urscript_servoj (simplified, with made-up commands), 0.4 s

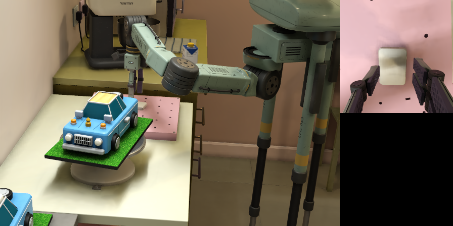R joints -26 101 75 109 -105 -100 125, 614 -227 936, 0 0 -100, -52 -85 -1, 52. Torso joints 613. Base. Camera 1088 1668 1662, -29 -88 -38, -96 29 5
servoj([-0.4478, 1.7625, 1.3084, 1.9064, -1.8382, -1.7538, 2.1815])
rq_move(144)
set_torso([0.613])
set_base([0.000, 0.000, 0.0000])

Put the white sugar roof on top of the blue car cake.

servoj([-0.4534, 1.7541, 1.3132, 1.9155, -1.8323, -1.7508, 2.1804])
rq_move(106)
